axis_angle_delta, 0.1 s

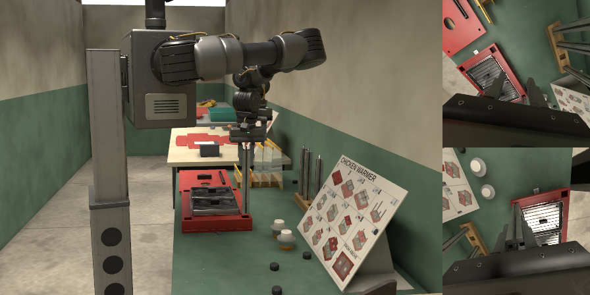R 339 -37 240, 0 0 -100, -98 21 0, 24. L 471 182 280, -1 0 -100, 59 -81 0, 45. Base. Camera -159 -1307 566, 30 93 -20, 95 -31 0

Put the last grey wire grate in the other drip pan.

right position: 0.0 0.0 0.0; rotation: 0.16 -0.08 -0.98 0.1; gripper: 0.1
left position: 4.4 -0.7 2.4; rotation: 0.02 -0.03 1.00 9.5
base: 0.0 0.0 0.0
